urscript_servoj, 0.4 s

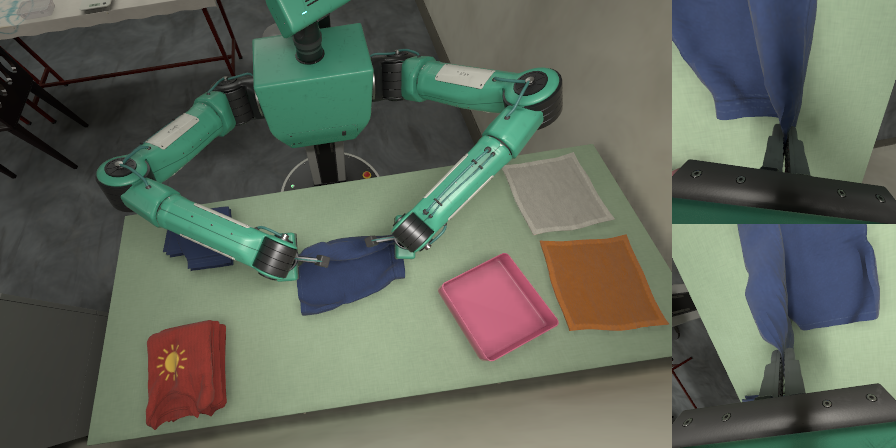R joints 111 30 -106 92 -56 93 -27, 552 -123 178, -31 2 -95, 95 -7 -31, 3. L joints 120 32 -126 102 124 -78 -46, 531 177 116, -26 4 -97, -95 17 26, 4. Torso joints 480. Base. Camera 819 6 947, -41 0 -91, 13 99 -6
servoj([1.9328, 0.5215, -1.8542, 1.6100, -0.9856, 1.6155, -0.4791]) # right
rq_move(247) # right
servoj([2.0889, 0.5610, -2.2000, 1.7760, 2.1569, -1.3625, -0.8027]) # left
rq_move(246) # left
set_torso([0.480])
set_base([0.000, 0.000, 0.0000])

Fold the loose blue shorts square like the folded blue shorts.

servoj([1.8209, 0.4267, -1.8728, 1.3646, -1.0055, 1.6888, -0.6966]) # right
rq_move(255) # right
servoj([1.9637, 0.5181, -2.1441, 1.6106, 2.1816, -1.4663, -0.8098]) # left
rq_move(241) # left
set_base([0.000, 0.000, 0.0002])
